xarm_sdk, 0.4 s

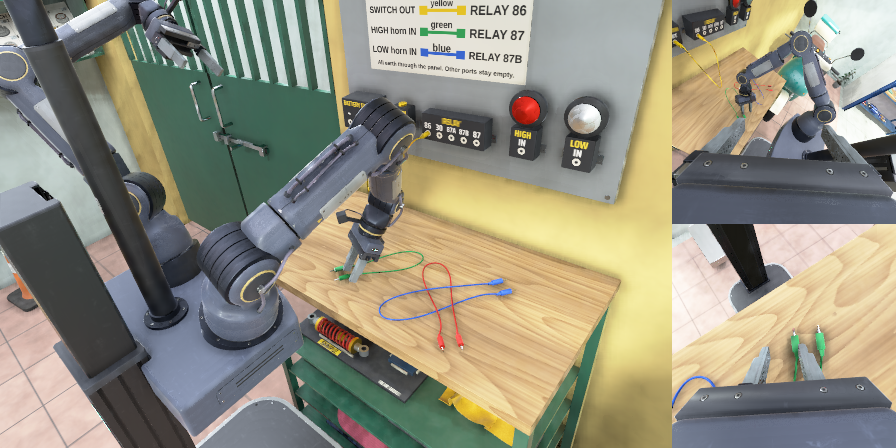R 402 -102 32, -44 25 -86, 49 87 0, 40. L 296 175 566, 3 -82 -58, -85 -32 41, 110. Base. Camera -221 -779 783, 56 63 -54, 68 -72 -13
right.set_servo_cartesian([402.0, -102.4, 32.3, 179.9, -30.2, 150.5])
right.set_gripper_position(309)
left.set_servo_cartesian([296.2, 175.0, 565.9, 144.3, -44.8, -42.3])
left.set_gripper_position(850)
base.move(0.0, 0.0, 0.0)

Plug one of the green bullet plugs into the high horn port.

right.set_servo_cartesian([407.2, -83.9, 32.9, 179.9, -30.1, 150.5])
left.set_servo_cartesian([296.3, 175.1, 565.8, 144.3, -44.8, -42.4])
